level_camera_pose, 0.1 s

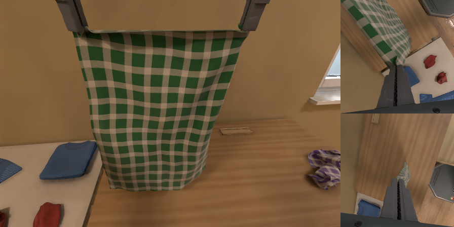R 149 -1 344, -4 96 26, 20 26 -94, 2. L -159 -1 307, -2 97 26, -37 23 -90, 2. Base. Head -6 30. Camera 1402, 0 50 87, 100 0 0
R537500336496596526520526406002 L460500327498597526463523410002 B500500500 E500500

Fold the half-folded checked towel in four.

R538502332497597526520526406000 L460502323497597525463522410000
